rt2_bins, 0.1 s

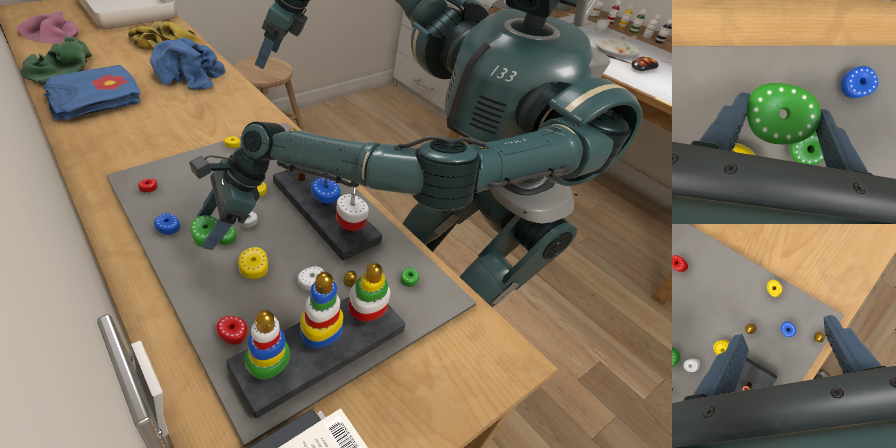R 457 -303 257, 32 -24 -92, -58 -81 1, 77. L 673 29 91, 55 -4 -83, -5 -100 1, 67. Base. Camera 716 672 700, -31 -65 -69, -93 37 6

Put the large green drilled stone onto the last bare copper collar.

0 128 128 128 128 128 128 76 112 117 139 128 128 132 123 128 128 128
